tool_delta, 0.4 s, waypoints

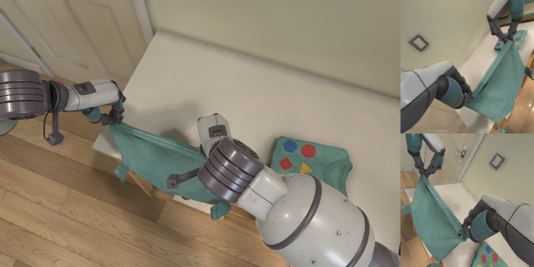R -15 744 272, 0 100 -1, -10 1 100, 0, tips 21 48 153, 31 64 155, 6 60 153. L -263 746 370, 1 100 0, -77 0 -64, 0, tips 20 -49 153, 30 -64 155, 6 -64 154. Base. Camera 1743, -5 92 40, 100 6 0

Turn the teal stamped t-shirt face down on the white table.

R435623572499500511501t505535484i498477489m501492496 L435377572501500490500t506466485i499523489m501511494
